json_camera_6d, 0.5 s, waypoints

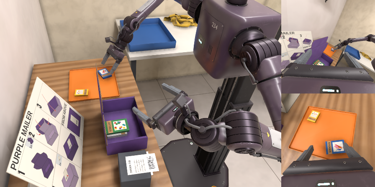R -193 -155 1304, -53 80 28, -52 -57 64, 101. L 33 16 670, -61 -39 69, 74 -59 31, 110. Base. Camera 816, 3 -75 -65
{"right": {"position": [-0.193, -0.155, 1.304], "rotation": [-0.667, -0.192, -0.720, -0.524, -0.567, 0.636], "gripper": 0.101}, "left": {"position": [0.033, 0.016, 0.670], "rotation": [-0.284, -0.702, -0.653, 0.741, -0.593, 0.315], "gripper": 0.110}, "base": [0.000, 0.000, 0.000]}

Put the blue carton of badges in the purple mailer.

{"right": {"position": [-0.200, -0.169, 1.334], "rotation": [-0.654, -0.179, -0.735, -0.544, -0.564, 0.621], "gripper": 0.101}, "left": {"position": [0.033, 0.016, 0.670], "rotation": [-0.283, -0.703, -0.653, 0.742, -0.592, 0.316], "gripper": 0.110}, "base": [0.000, 0.000, 0.000]}
